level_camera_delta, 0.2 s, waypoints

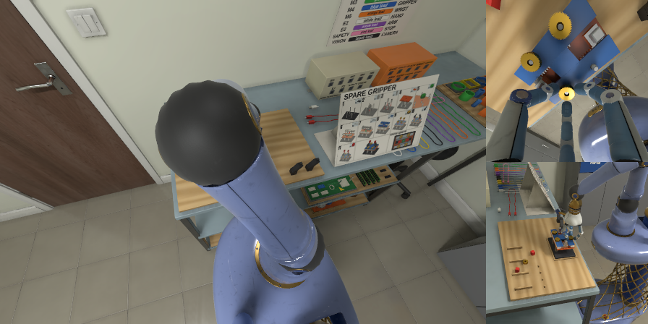R 7 613 366, 0 100 0, 52 0 -86, 29, tips 0 -23 147, 19 11 147, -19 11 146. Base. Head -15 57. Camera 728, 0 84 54, 100 0 0

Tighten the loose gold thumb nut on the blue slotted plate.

R500500500500445500499t500501500i499500500m500500500 B500500500
